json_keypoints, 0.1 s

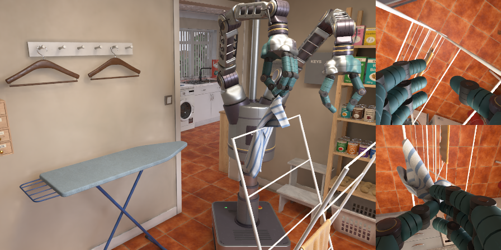R 860 -82 1468, 25 2 -97, 69 70 19, 0, tips 0 -13 231, 37 -5 230, 0 14 237, -37 0 230. L 763 242 1379, 6 5 -100, 28 96 7, 45, tips 0 38 232, 37 -36 235, 0 -36 235, -37 -36 235. Camera 2117 -471 1646, -97 0 -25, 0 100 -1
{"right": {"points": [830.3, -83.7, 1583.9, 853.1, -88.6, 1465.7, 866.8, -74.5, 1469.5], "thumb": [0.0, -13.1, 231.1], "index": [36.8, -4.5, 230.4], "middle": [0.0, 13.7, 236.8], "ring": [-36.8, -0.4, 230.4]}, "left": {"points": [756.4, 235.4, 1498.9, 772.5, 273.1, 1381.5, 754.1, 210.7, 1377.0], "thumb": [0.0, 37.9, 231.6], "index": [36.8, -35.6, 234.5], "middle": [0.0, -35.5, 234.5], "ring": [-36.8, -35.6, 234.6]}}

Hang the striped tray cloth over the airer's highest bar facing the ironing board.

{"right": {"points": [855.4, -58.0, 1563.5, 880.4, -62.2, 1445.8, 894.0, -48.2, 1449.9], "thumb": [0.0, 3.2, 223.2], "index": [36.9, -4.5, 230.3], "middle": [0.0, -4.2, 229.7], "ring": [-36.9, -0.1, 230.8]}, "left": {"points": [756.1, 234.8, 1492.4, 776.0, 272.2, 1375.4, 751.5, 211.2, 1370.3], "thumb": [0.0, 38.9, 232.1], "index": [36.9, -35.5, 234.7], "middle": [0.0, -35.5, 234.8], "ring": [-36.9, -35.5, 234.8]}}
